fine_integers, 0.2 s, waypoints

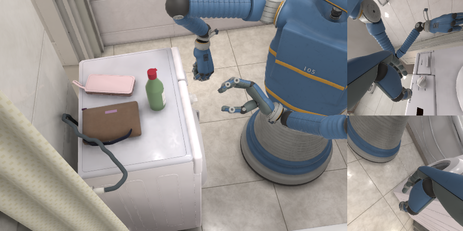R 153 -614 584, 4 -46 -88, 49 78 -39, 20, tips 26 43 198, 37 107 200, 3 70 119, -19 64 107. L 446 -270 899, 68 -73 -1, 60 57 -56, 60, tips 27 -32 198, 37 -118 200, 7 -118 199, -22 -119 194. Camera 1341 168 2214, -43 -37 -82, -57 82 -7
15317,-61434,58448,7228,28095,-6754,2016,2644,4250,19765,3675,10716,19993,319,6996,11912,-1855,6436,10668,44643,-26977,89879,1886,16797,-10879,5980,2659,-3211,19767,3657,-11804,19978,700,-11759,19933,-2200,-11879,19365

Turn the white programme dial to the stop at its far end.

15346,-61446,58430,7226,28091,-6751,1970,2665,4209,19778,3605,10725,19990,269,7018,11940,-1841,6418,10640,44087,-24130,90497,1851,16734,-10902,5990,2672,-3173,19845,3654,-11810,19975,703,-11780,19940,-2197,-11886,19360
